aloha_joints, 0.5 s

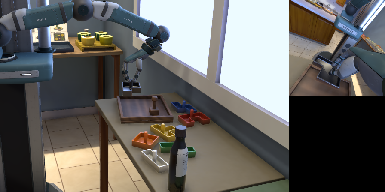R joints -92 69 45 108 -160, 63 536 165, 21 -10 -97, -24 -97 4, 6, tips 16 36 124, 24 56 126, 7 57 126. Torso joints 633. Base. Camera 1520 240 647, -91 22 -35, 22 97 4
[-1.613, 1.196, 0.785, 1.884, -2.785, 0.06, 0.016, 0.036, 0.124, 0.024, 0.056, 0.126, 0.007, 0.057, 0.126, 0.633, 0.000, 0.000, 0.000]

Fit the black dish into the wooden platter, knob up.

[-1.672, 1.320, 0.703, 1.847, -2.781, 0.00, 0.017, 0.047, 0.121, 0.022, 0.050, 0.123, 0.006, 0.051, 0.123, 0.633, 0.000, 0.000, -0.001]
